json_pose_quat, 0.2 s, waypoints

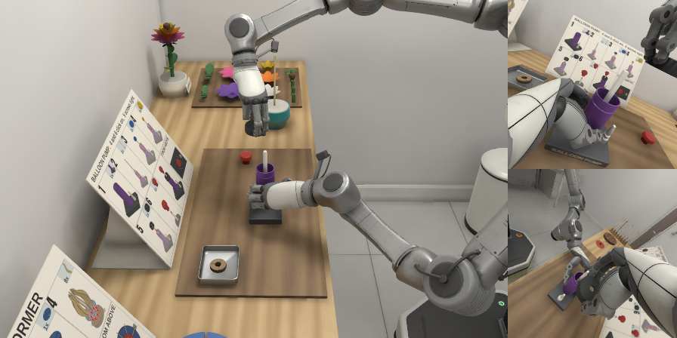R 727 -49 236, 1 0 -100, -33 94 -1, 49, tips 13 17 134, 26 82 136, 7 84 135, -11 46 60. L 701 9 81, 43 -75 -50, -87 -49 -1, 39, tips 14 -22 134, 25 -76 135, 7 -79 135, -11 -77 131. Base. Camera 569 1084 906, 12 -81 -58, -99 -14 -2
{"right": {"position": [0.727, -0.049, 0.236], "rotation": [0.004, -0.169, 0.986, -0.002], "gripper": 0.049, "thumb": [0.013, 0.017, 0.134], "index": [0.026, 0.082, 0.136], "middle": [0.007, 0.084, 0.135], "ring": [-0.011, 0.046, 0.060]}, "left": {"position": [0.701, 0.009, 0.081], "rotation": [0.249, 0.746, -0.439, 0.434], "gripper": 0.039, "thumb": [0.014, -0.022, 0.134], "index": [0.025, -0.076, 0.135], "middle": [0.007, -0.079, 0.135], "ring": [-0.011, -0.077, 0.131]}, "base": [0.000, 0.000, 0.000]}

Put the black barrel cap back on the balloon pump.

{"right": {"position": [0.709, -0.010, 0.234], "rotation": [0.000, -0.249, 0.969, -0.004], "gripper": 0.034, "thumb": [0.014, 0.038, 0.131], "index": [0.025, 0.073, 0.134], "middle": [0.007, 0.073, 0.134], "ring": [-0.012, 0.046, 0.060]}, "left": {"position": [0.701, 0.010, 0.074], "rotation": [0.249, 0.748, -0.438, 0.432], "gripper": 0.025, "thumb": [0.015, -0.056, 0.123], "index": [0.023, -0.057, 0.130], "middle": [0.006, -0.068, 0.132], "ring": [-0.011, -0.072, 0.130]}}
